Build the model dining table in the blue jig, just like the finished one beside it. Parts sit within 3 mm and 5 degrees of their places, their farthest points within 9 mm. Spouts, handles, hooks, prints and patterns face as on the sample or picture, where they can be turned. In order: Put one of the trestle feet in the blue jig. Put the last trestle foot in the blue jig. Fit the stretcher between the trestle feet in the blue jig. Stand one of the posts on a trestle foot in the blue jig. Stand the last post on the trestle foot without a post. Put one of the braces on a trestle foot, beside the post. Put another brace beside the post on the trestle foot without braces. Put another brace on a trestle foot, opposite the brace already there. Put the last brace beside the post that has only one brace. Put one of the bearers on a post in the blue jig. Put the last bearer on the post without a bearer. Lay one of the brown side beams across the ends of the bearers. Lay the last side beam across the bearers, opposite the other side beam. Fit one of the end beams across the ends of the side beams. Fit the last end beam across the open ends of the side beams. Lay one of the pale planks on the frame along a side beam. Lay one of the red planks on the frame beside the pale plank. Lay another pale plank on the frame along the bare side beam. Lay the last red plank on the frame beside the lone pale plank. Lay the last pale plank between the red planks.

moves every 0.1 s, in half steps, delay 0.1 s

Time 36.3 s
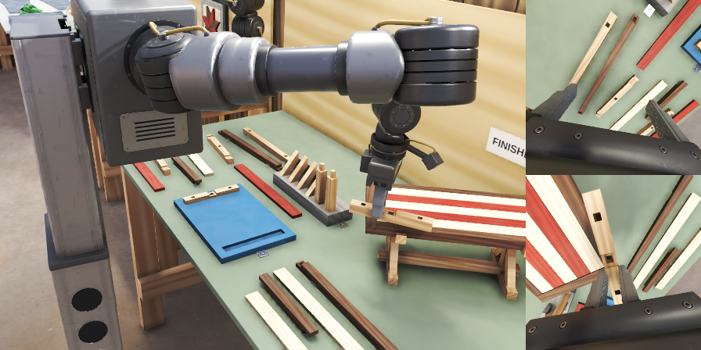C528 R560636466497600503469502405019e561545409 L493634625500600500440500420110e443539648

R425496561504460501500
R416496557504460501500
R408498556504460501500
R405506553504462501500e513500592
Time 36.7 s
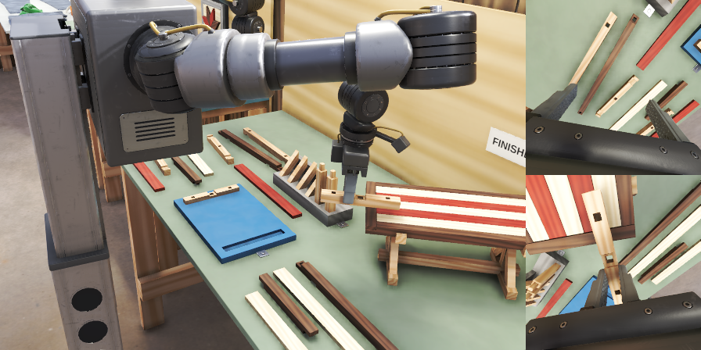C528 R547635477496600505492504400019e563545419 L493634625500600500440500420110e443539648

R405518549504462501500e512510598
R407540541504466501500e509532603
R411558532504470501500
R412572524504474501500
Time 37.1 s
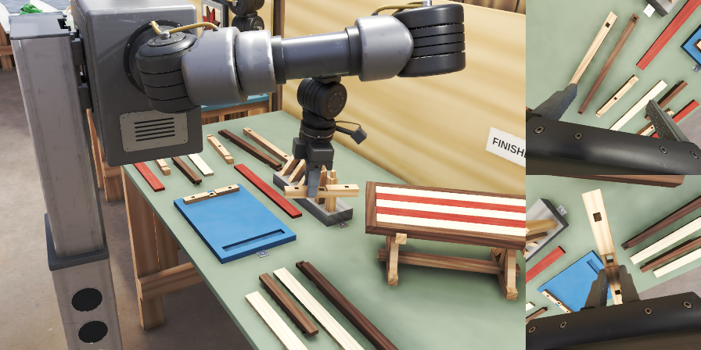C528 R528639487495600506518507402019e566547438 L492634625500600500440500420110e443539648

R414578523504474501500
R416580523502476500500
R416580523502476498500
R421574520502478498500
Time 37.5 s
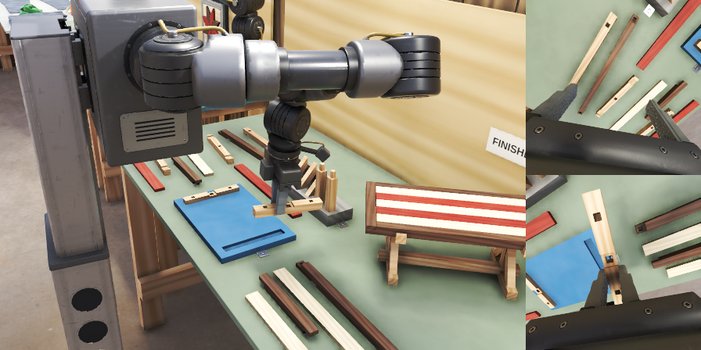C528 R512654492493600507535509407019e565564458 L493634625500600500440500420110e443539648

R432566518504480499500
R446554514502486500500
R460544509502488500500
R477532504
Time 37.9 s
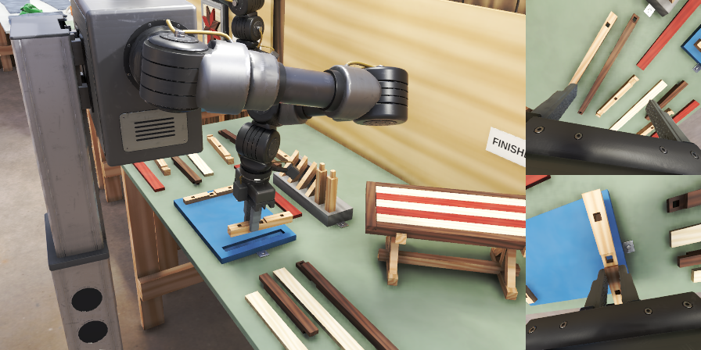C528 R498667496493599507547510412019e558581473 L492634625500600500440500420110e443539648

R489522502e488518508
R498512502
hold
R500500500500500500500
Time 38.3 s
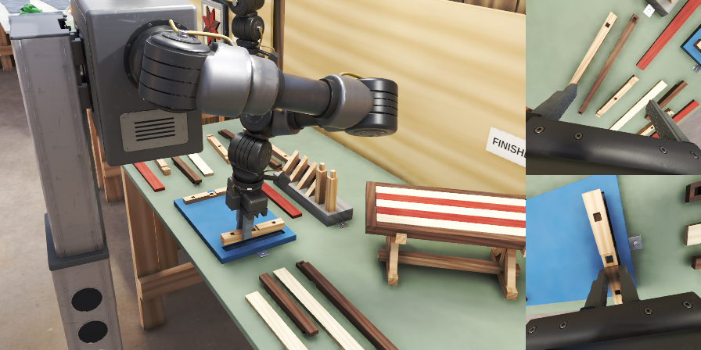C528 R494672496493599508550510414019e556586475 L493634625500600500440500420110e443539648

hold
hold
R500506500
R502512500
R502514498
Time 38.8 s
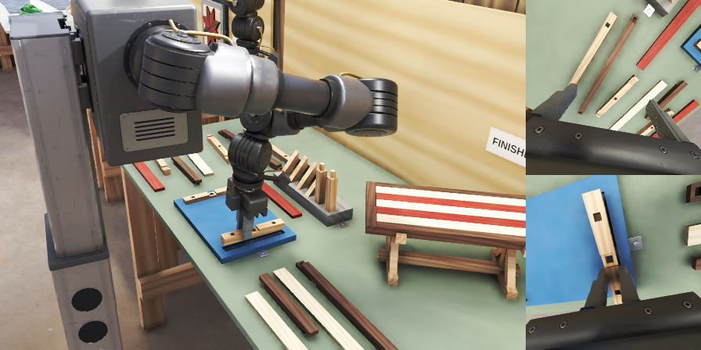C528 R494672497493599508550510414019e556586475 L492634625500600500440500420110e443539648

R502512498
R500508500
R500506500
R502504502
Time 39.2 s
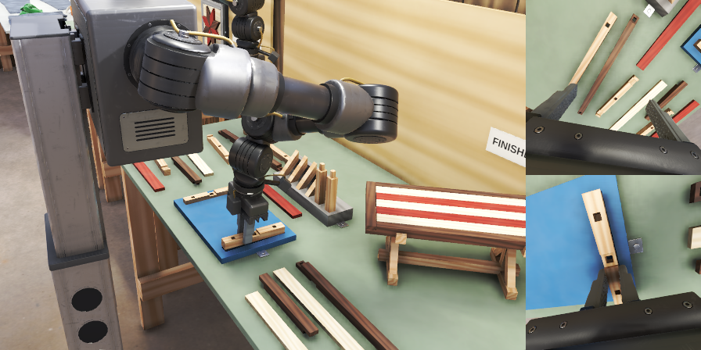C528 R495675496493599508550510414019e555589473 L493634625500600500440500420110e443539648

R502502500502498498500
R502502500
R500504498503500496500
hold
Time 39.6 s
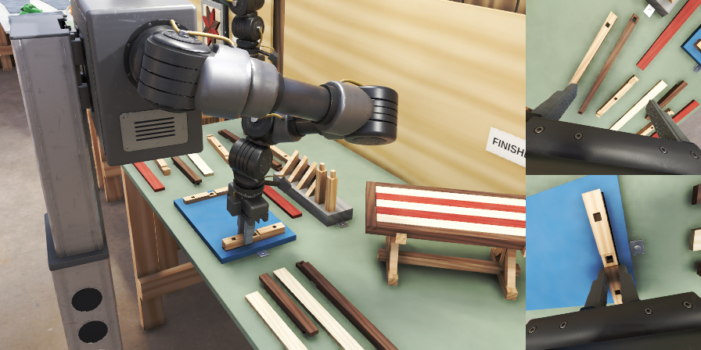C528 R495676497493599509551511414019e555589473 L492634625500600500440500420110e443539648

R500502498498500498500
R500502498491500494500e486486542
R500502500485500491500e477476567
R498504500485500491500e475474569
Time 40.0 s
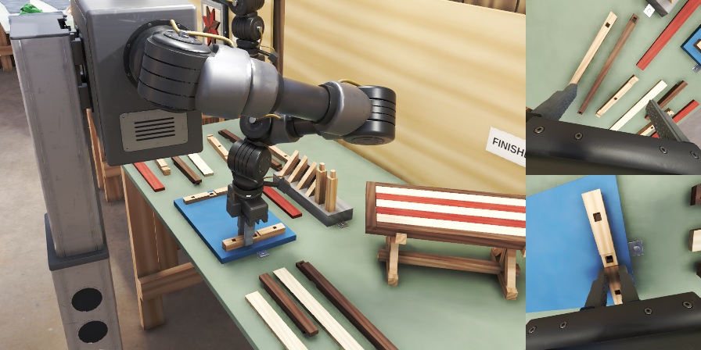C528 R495676496496600507551508414019e554589476 L493634625500600500440500420110e443539648

R500506500491500494500e481480545
R500508500
R500506500
hold
